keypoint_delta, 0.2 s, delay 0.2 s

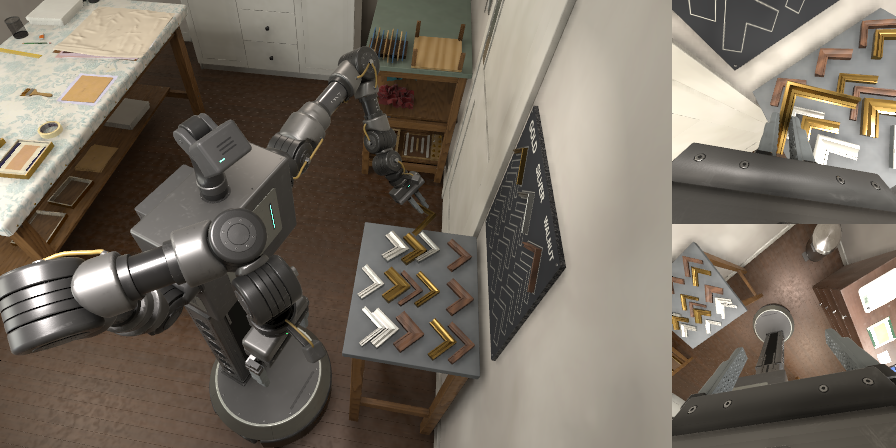R -99 722 291, 0 100 0, -49 0 -87, 110. L 284 1137 959, 62 73 -29, -72 37 -59, 15. Base. Camera 2198, -1 79 62, 100 1 0

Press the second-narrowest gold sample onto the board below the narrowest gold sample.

R500500500 L536423491575412496545414480 B500500500
